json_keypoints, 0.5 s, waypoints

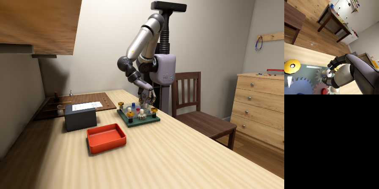R 389 -265 852, 0 0 -100, 56 83 0, 27, tips 12 19 104, 20 59 105, 5 59 105, -8 34 54. Base. Camera 945 -478 1043, -92 32 -25, 33 95 0
{"arm": {"points": [389.2, -265.2, 972.3, 375.8, -284.7, 852.4, 402.2, -245.8, 852.3], "thumb": [12.1, 19.1, 104.2], "index": [19.6, 58.7, 105.2], "middle": [5.2, 58.7, 105.2], "ring": [-8.3, 34.0, 54.3]}, "base": [0.0, 0.0, 0.000]}

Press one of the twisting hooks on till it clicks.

{"arm": {"points": [389.0, -265.4, 983.1, 376.3, -284.0, 863.2, 401.2, -247.2, 863.1], "thumb": [12.2, 21.7, 104.2], "index": [19.5, 56.8, 105.1], "middle": [5.7, 56.2, 105.2], "ring": [-8.3, 33.8, 55.6]}, "base": [0.1, 0.0, 0.000]}
